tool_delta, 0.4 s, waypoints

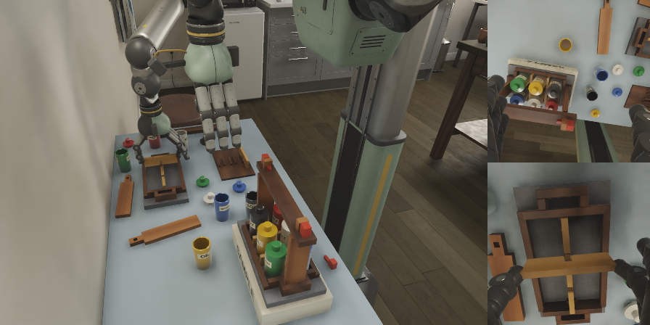R -254 572 860, 2 100 1, 96 -2 27, 93, tips 0 -56 145, 23 78 145, 0 54 147, -23 78 145. L -60 293 553, 0 100 0, -36 0 93, 126, tips 0 76 145, 23 -74 147, 0 -74 147, -23 -74 147. Base. Camera 657, 0 57 82, 100 0 0

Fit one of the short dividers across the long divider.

R500500511500500501485t500526499i500501500m500460495r500500500 L500500500 B500500500
